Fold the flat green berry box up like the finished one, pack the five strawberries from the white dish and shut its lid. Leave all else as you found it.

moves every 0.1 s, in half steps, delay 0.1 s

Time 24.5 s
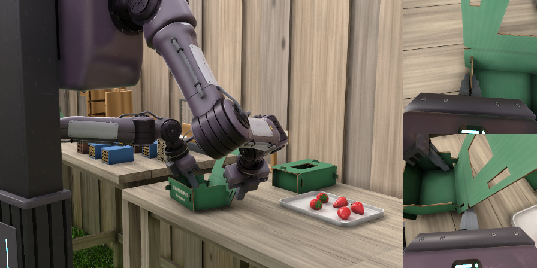C511 R524617620486578561593489535000e509550508 L497623652538590520541502409002e390566614

R470510493
R470512493
R475510496
R482510497
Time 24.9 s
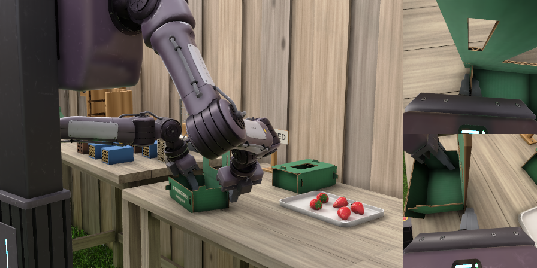C511 R521618619486578561593489535000e507549506 L497623652539590520541502409002e390566614

hold
hold
R506502502 L499504502
R526492502497498500540 L499500502
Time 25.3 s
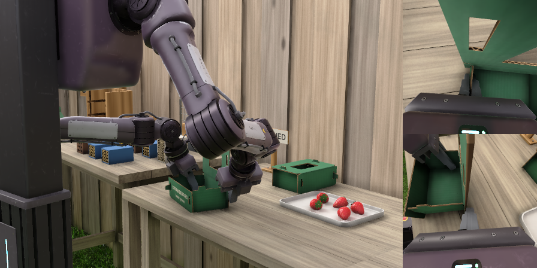C511 R521618619485578561593490535000e507549507 L497623652538590520542502409002e390566614

R538476483498500499540
R537462458500502500540 L499500502500498500516
R540458445498508503540e508468463
R544462448495516504540
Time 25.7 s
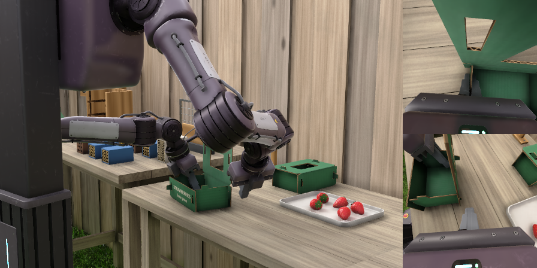C511 R530611611487578561594491533008e511544502 L497623652538590520543502410003e390566615

R548478474492526504538
R548494499491532506500
R549498512491534508500
R549498512490534507500
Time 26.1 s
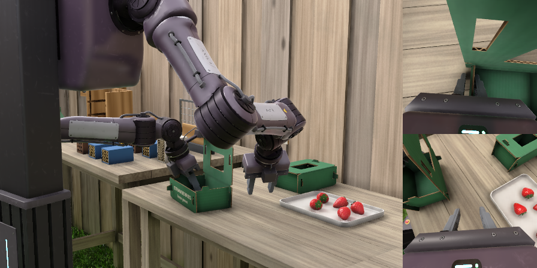C511 R542609609496582557599497511046e512544502 L497623652538590520543502410018e390566615

R550500510491534506500
R548500509491532506500 L496496499
R546498510490532507500 L489476494
R546498510490534507500 L480454490
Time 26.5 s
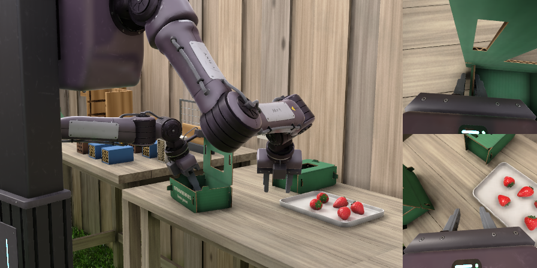C511 R553609611505586551599502486046e514547509 L496621651538590520543502410018e389566615

R547498508490534507500 L472440487
R542498507491530506500 L472438487
R526498505495518504500 L482460491e482498524
Le489498527
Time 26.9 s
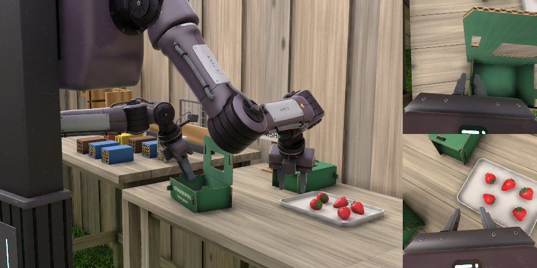C511 R562609613511589543594505465046e518549517 L491610649538590520543502410018e383565619

Le494498528
R497498500498502499500 L497496500498500499504e493498525
R516498502496514502500 L481476505e483496512
R535498507494526505500 L462454517500500497500
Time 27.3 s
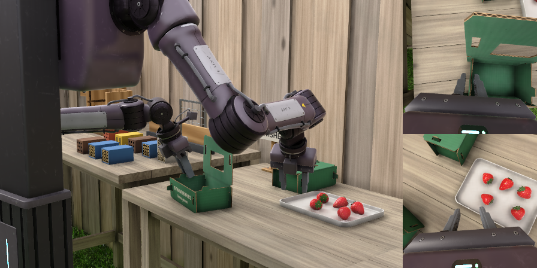C511 R564609613512590542592505461046e518549518 L490607650538590520544502410018e379565624

R546500510491532506500 L448452536501500496500
R547498508490534507500 L438462558502500494500
R545498507490534507500 L435470569503500492500
R545498507491532506500 L435472569503500492500
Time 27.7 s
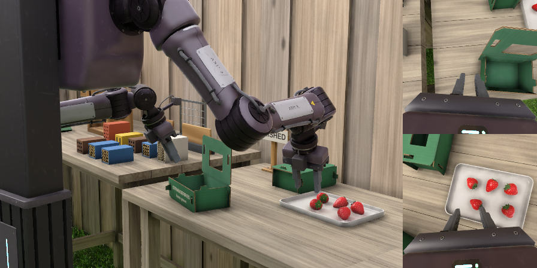C511 R574609615517594531579506438046e522550530 L477598661542588521543500410022e375563608

R547498508491532506500 L445476556502500494500
R547498508490534507500 L457484540501500496500
R544498508490534507500 L476492525
R544496508491534506500
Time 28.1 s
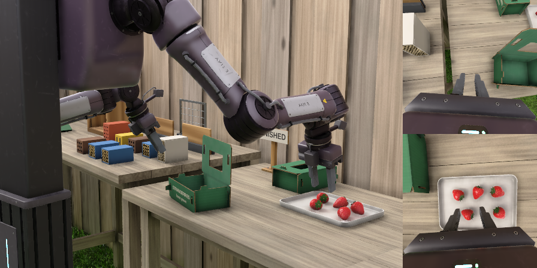C511 R585609617518596519560505420046e527548542 L469595670546587521543499410022e387561591

R542496507491532506500
R540496507491530506500
R532496504492526504500
R523496503495520504500
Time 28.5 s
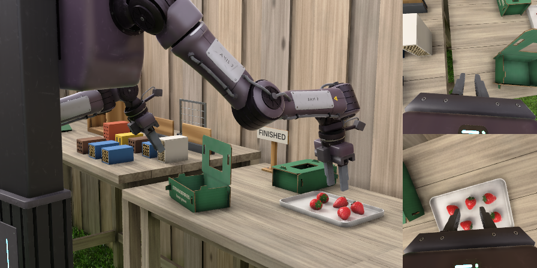C511 R594609619516598509540501408046e531543554 L469595670545587521543500410022e386561591

R510498500496510502500
hold
R497496500
hold
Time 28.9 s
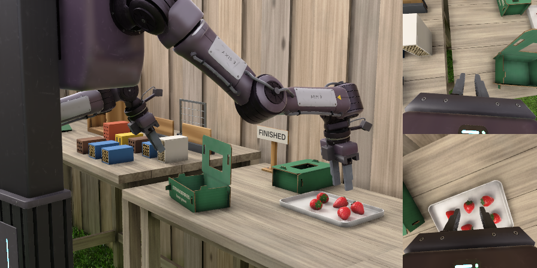C511 R596609619516599506536500407046e532541556 L469595670545587521543500410022e386561591

R497500500
R497516500501500498500
R497534500501500498497
R497544500
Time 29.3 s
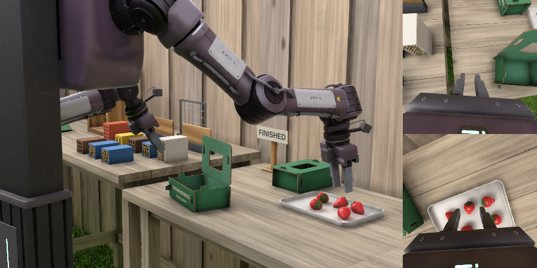C511 R596613619516598507536500407046e532542556 L469595670545587521543500410022e386561591

R499542502
R499532502
R497520500
R496510499500500500497
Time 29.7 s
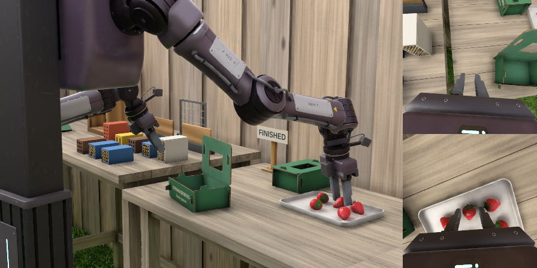C511 R597621619516598507536500407043e531542557 L469595670545587521543500410022e386561591

hold
hold
R497496500501500498497
hold
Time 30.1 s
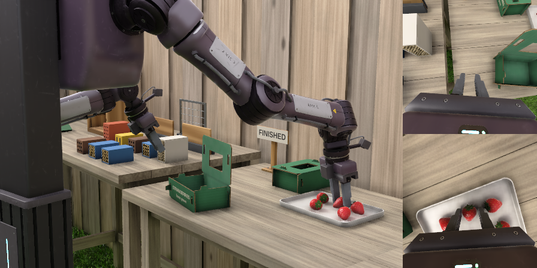C511 R596622619516598507536501407037e531542557 L469595670545587521543500410022e386561591

R497498498498500499497
hold
R497496500500500500500
R497496500500500500497
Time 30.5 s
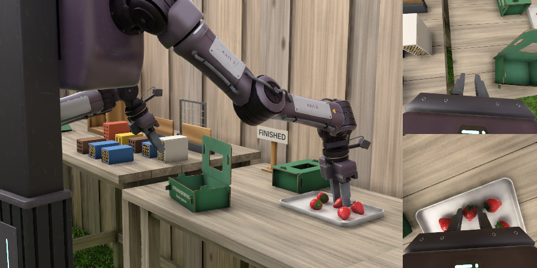C511 R596622619517598506536500407034e531542557 L469595670545587521543500410022e386561591

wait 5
R496496499
hold
hold
R497472500
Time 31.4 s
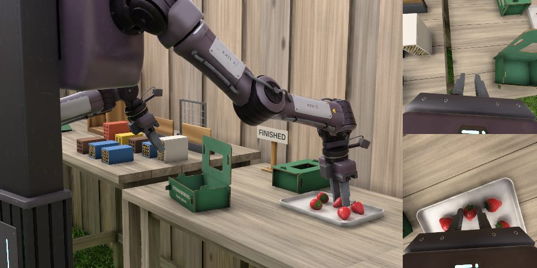C511 R596622619517598506536500407032e531542557 L469595670545587521543500410022e386561591

R496446499
R483434492
R464436485
R438454473501498498500
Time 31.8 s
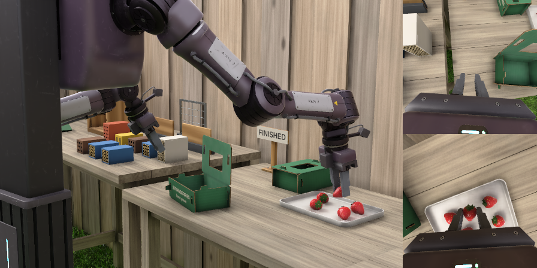C511 R594611618517598506536500407032e530544554 L469595670545587521543500410022e386561591

R421476462501496498500
R425488466
R441492478501498498500e430546512
R450496480e405554536 L497500500
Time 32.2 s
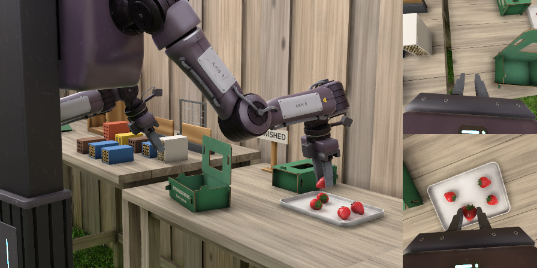C511 R580605612519598508538500407032e517555550 L469594670545587521543500410022e386561591

R448500476e401544538
R431496468498498499500e386538534
R413492459e370532522
R404490454500498497500e371524497
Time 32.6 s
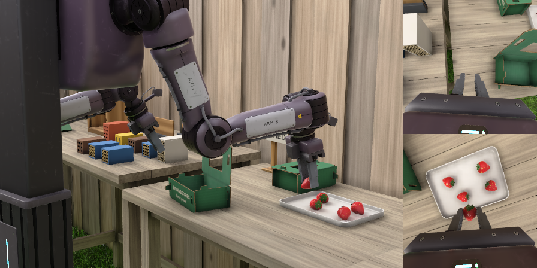C511 R567604605519598509539501408032e491564557 L469595670545587521543500410022e386561591

R402490458501496498500e382514470
R401492462501496498500e394506447
R402492470500498497500e411498425
R400492479500498497500e433492404
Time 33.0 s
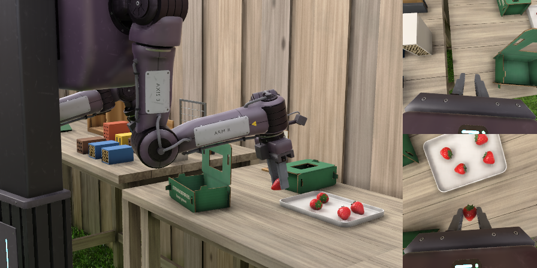C511 R546602596521597510541500409032e467565545 L468595670545587521543500410022e386561591

R399494491502496497500e457486394
R401494505504496495500e492484398
R403496519e524486413
R409500541503498500500e544492448
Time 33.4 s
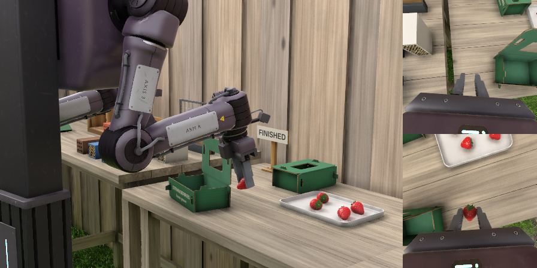C511 R523601596524596511543500410032e464562522 L468595670545587521543500410022e386561591

R420502562504498501500
R437502580505498504500
R451504591504498505500
R460502595504498505500
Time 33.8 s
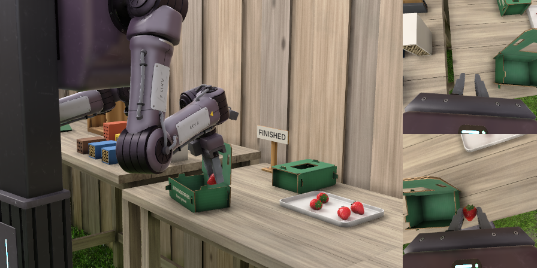C511 R507601610523596514544503410032e474564527 L469595670545587521543500410022e386561591

R464502593504498505500
R470502575505498504500
R479500554
R489500527
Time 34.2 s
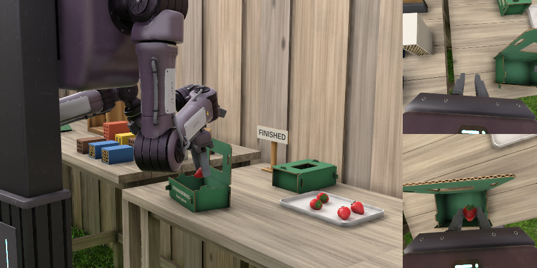C511 R500602629520597516545506411032e480566540 L468595671545587521543499410022e386561591

R495498506502500501500
hold
hold
R501500498
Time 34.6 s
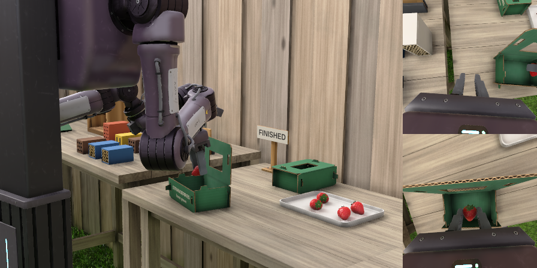C511 R499602631519597517545507411032e480566540 L468595670545587521543500410022e386561591

hold
R500510500499500502500
R500532500497500508500
R499550502496498509500
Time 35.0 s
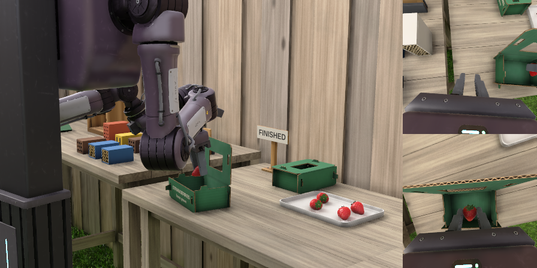C511 R499604632518597516545507411032e481566541 L468595670545587521543500410022e386561591

R500554503497498508500
R502548501498500506500
R499542502
R497536500
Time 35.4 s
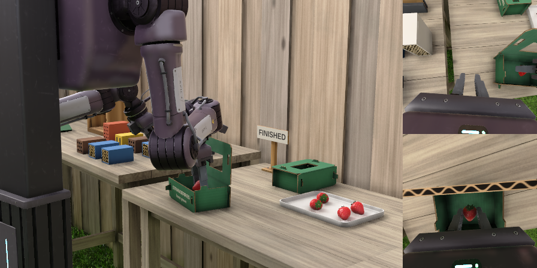C511 R500615632512598514545507411032e488565540 L469595670545587521543500410022e386561591

R497532500e540494503
R497524500500498500507e532494507
R498512499
hold
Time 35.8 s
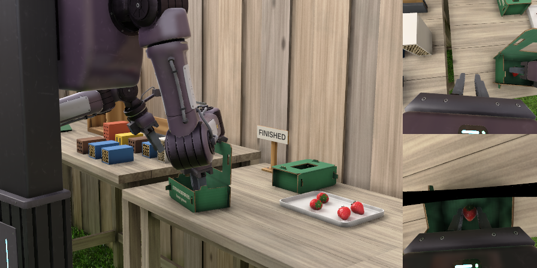C511 R500622633513598514546507411032e495564541 L469595670545587521543500410022e386561591

hold
hold
hold
hold
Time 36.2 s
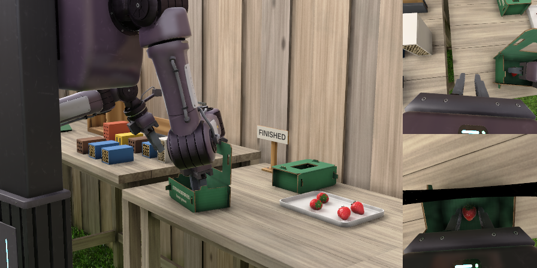C511 R499622633512598514546507411039e495564541 L468595670545587521543500410022e386561591

hold
hold
hold
R501500498
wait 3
R500474497
R501448496
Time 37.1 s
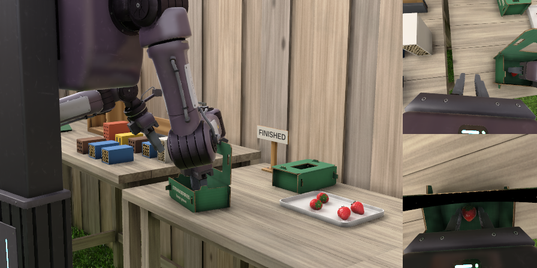C511 R500622632512598514546507411039e493565541 L468595670545587521543500410022e386561591

R500430493504500495500
R502424491504500491500
R503450492e471502495
Re501500486
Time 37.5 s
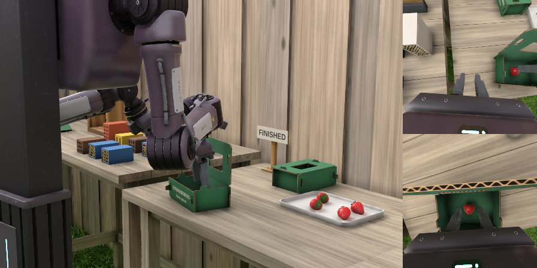C511 R500607631516597516546507411039e481566540 L468595670545587521543499410022e386561591

Re516498482
R500500500e518498483
R498498499501500498500e516498482
Re517498485
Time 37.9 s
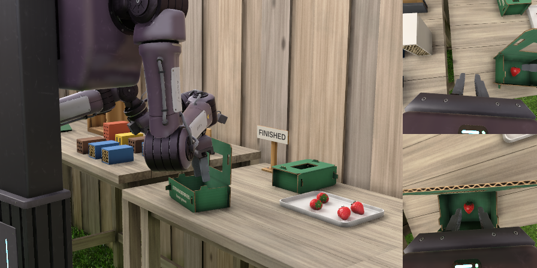C511 R501606631516597516546507411039e484565536 L469595670545587521543500410022e386561591

Re514498488
Re513498490
Re513498492
Re515498494
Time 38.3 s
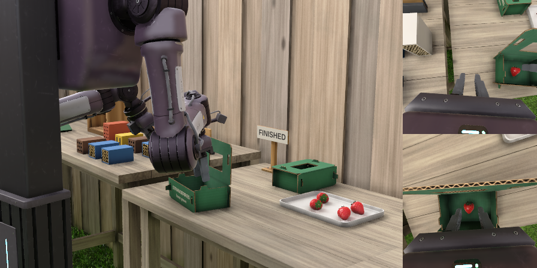C511 R500606631517597516546507411039e487565533 L468595670545587521543500410022e386561591

R502496491500500500506
R513484460501496496500e510490460
R527476425499494492500
R532482409498492493500
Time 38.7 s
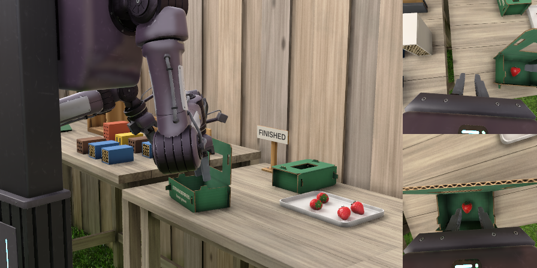C511 R503604625518597516548506412043e489563524 L468595671545587521543499410022e386561591

R536490407498490493500
R541494410496490495500
R549494419497490498500
R565496434497488498500
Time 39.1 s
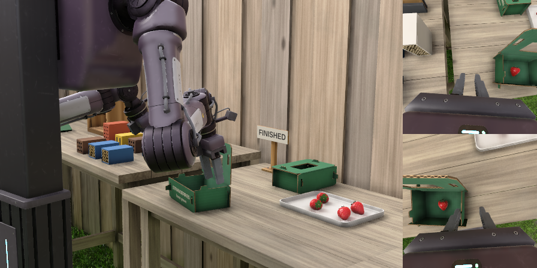C511 R512602605521597516554502416045e477557508 L469595670545587521543500410022e386561591

R580500451497486498500
R592504472494486501500
R597506488496488502500
R597506498496488502500
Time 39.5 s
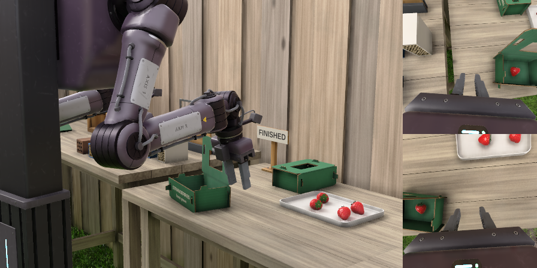C511 R530602596519597516563500422045e458561526 L468595670545587521543500410022e386561591

R597508501498488503500
R598508504498488503500
R595508504498488503500
R596508505497490500500
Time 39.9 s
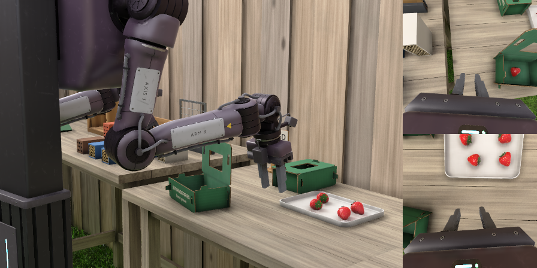C511 R552605596515598515570500429045e468565546 L469595670545587521543500410022e386561591

R596508505497490500500
R598508504497490500500
R596508505499490502500
R595510504499490502500
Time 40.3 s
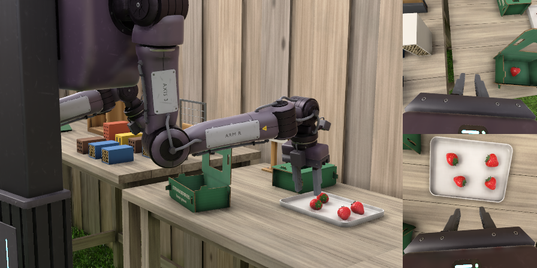C511 R574607597512598514576500435045e488564555 L469595670545587521543500410022e386561591

R588508504498492499500
R570506503498494499500
R546502502500494500500
R520500500
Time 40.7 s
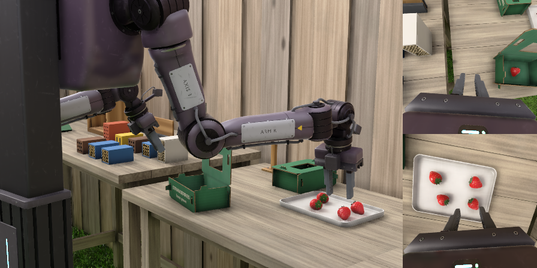C511 R592609598510599514580501439045e504560558 L469595670545587521543500410022e386561591

R503498500
hold
hold
hold
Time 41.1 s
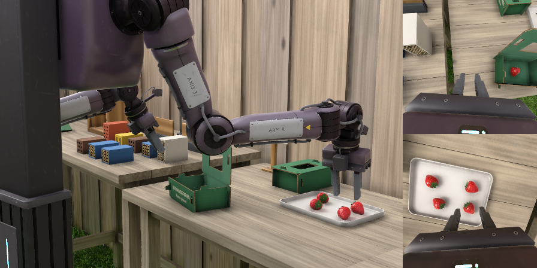C511 R594609598510598514580501440045e504560558 L469595670545587521543500410022e386561591

hold
R497498500
R496498502
hold
hold
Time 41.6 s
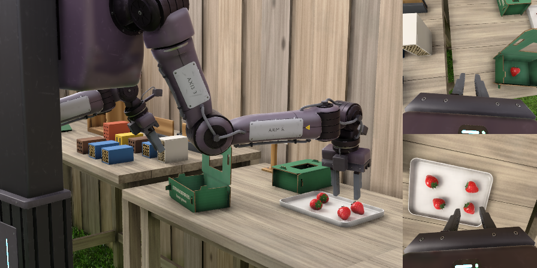C511 R593610598510598514580500440045e504560558 L469595670545587521543500410022e386561591

R497500500
R496516499498496499500
R496536499498490499497
R496542499500488500500
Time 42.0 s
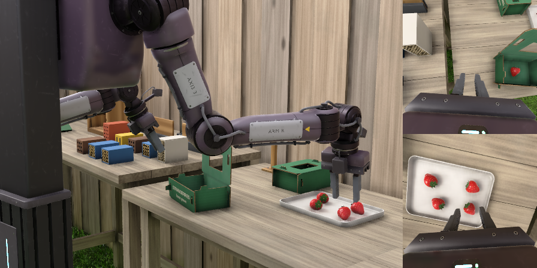C511 R593614598510599514582500443045e505560557 L469595670545587521543500410022e386561591

R494540498500490500500
R494530498501494498500
R496520499
R497510500
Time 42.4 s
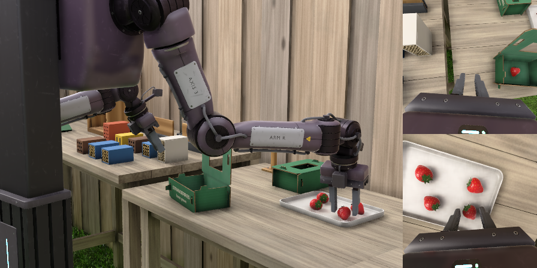C511 R593621598509598515585500447042e505560555 L469595670545587521543500410022e386561591

R498502499498500499497
hold
R497496500500500500497
hold
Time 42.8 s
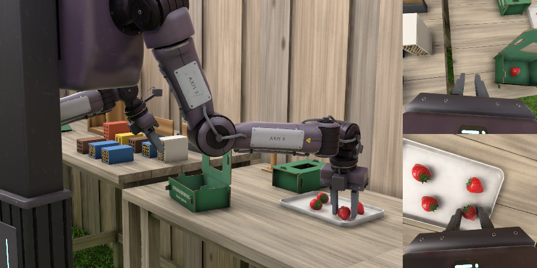C511 R593622598509599514585499447036e505560555 L469595670545587521543500410022e386561591

R497496500500500500497
hold
hold
hold
R497472500
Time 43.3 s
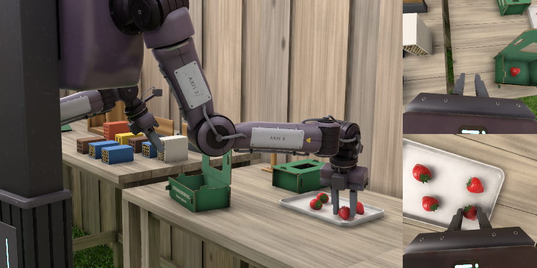C511 R593622598509599514585500447033e505560555 L469595670545587521543500410022e386561591

R496446499
R483436499
R463438499500504500500
R434454498501508498500
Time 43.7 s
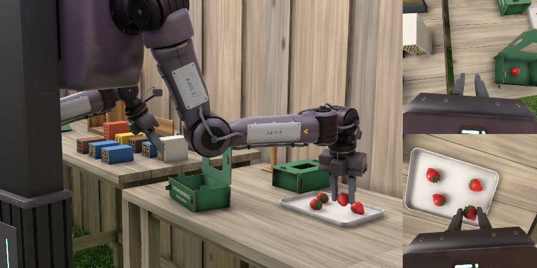C511 R589609598510599514584499446033e500561558 L469595670545587521543500410022e386561591

R410474497504512498500
R397484497503512500500
R395488496501512498500
R397490497501514498500
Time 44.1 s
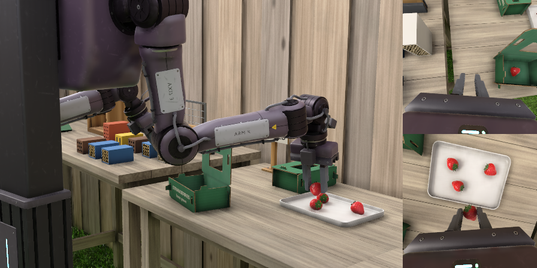C511 R568605597513598515579499439033e480565554 L468595670545587521543500410022e386561591

R397490497503514500500
R397490497503512500500
R398492498504514498500
R398492498502514497500
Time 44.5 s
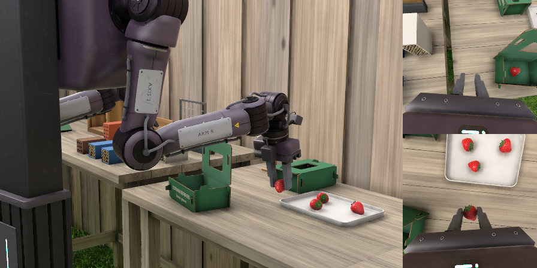C511 R546603596516597516572499430033e462564540 L468595670545587521543500410022e386561591

R398492498502514497500
R400494502504516498500
R403494512504516498500
R407496533506516499500
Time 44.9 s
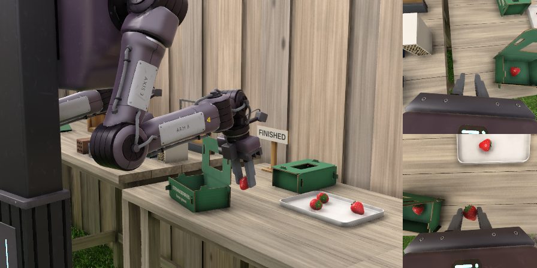C511 R523601597521597516563499422033e464559514 L468595670545587521543500410022e386561591

R417500553507516500500
R439502574507514500500
R457504590507510500500
R469502600507508500500
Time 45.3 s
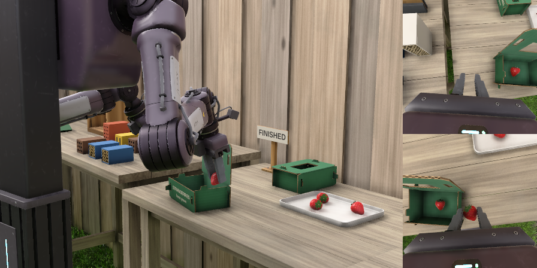C511 R509601612522596518554504416033e488559513 L469595670545587521543500410022e386561591

R474502601509508502500
R475500602509508502500
R476500597508508503500
R481500578506506502500
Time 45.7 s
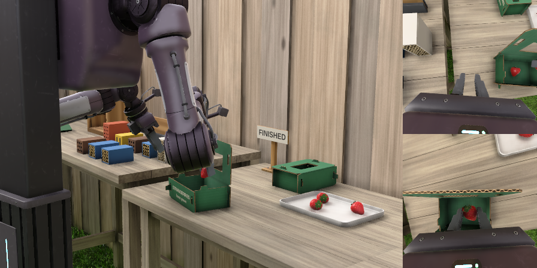C511 R503602635522595522549509413033e495563533 L468595670545587521543500410022e386561591

R486500552504504501500
R493498525
R498498506503500500500
hold
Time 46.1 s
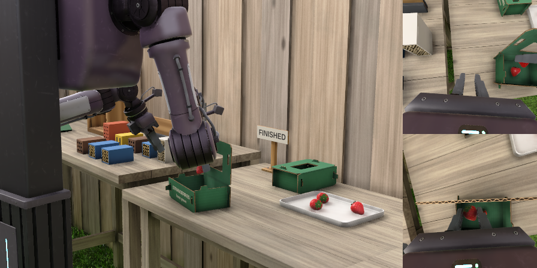C511 R501602642522595524547511412033e496564540 L468595670545587521543500410022e386561591

hold
hold
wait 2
R501500498
hold
